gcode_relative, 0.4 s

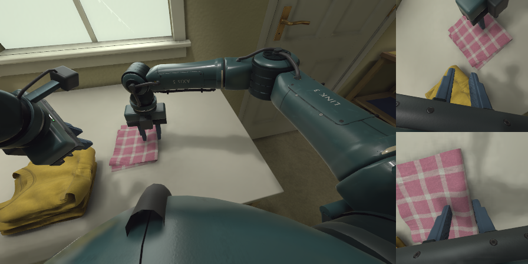R 468 55 829, 0 7 -100, -5 -100 -7, 37. L 368 180 972, 52 1 -86, -74 -51 -45, 26. Base. Head -14 48. Camera 105 -19 1226, 64 -16 -75, -24 -97 0

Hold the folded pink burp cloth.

T1 G91 G1 X0.0 Y0.1 Z-8.9 A0.3 B0.0 C0.1 S37.4
